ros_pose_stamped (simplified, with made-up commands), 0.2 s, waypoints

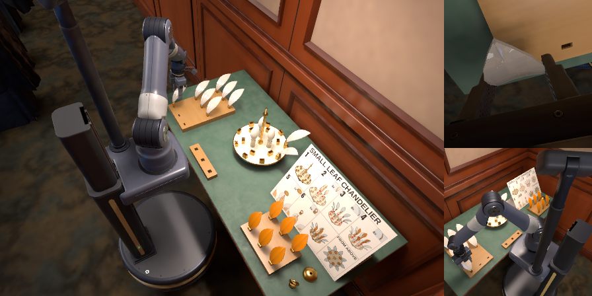R 318 409 84, -14 0 -99, -1 -100 0, 55. Base. Camera -55 -752 1096, 31 55 -78, 88 -48 1
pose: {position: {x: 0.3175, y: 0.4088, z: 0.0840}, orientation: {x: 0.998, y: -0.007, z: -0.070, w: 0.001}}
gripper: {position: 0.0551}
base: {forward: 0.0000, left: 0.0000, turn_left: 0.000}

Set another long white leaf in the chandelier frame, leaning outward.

pose: {position: {x: 0.3185, y: 0.4047, z: 0.1210}, orientation: {x: 0.997, y: -0.016, z: -0.070, w: 0.000}}
gripper: {position: 0.0301}
base: {forward: 0.0000, left: -0.0001, turn_left: 0.000}
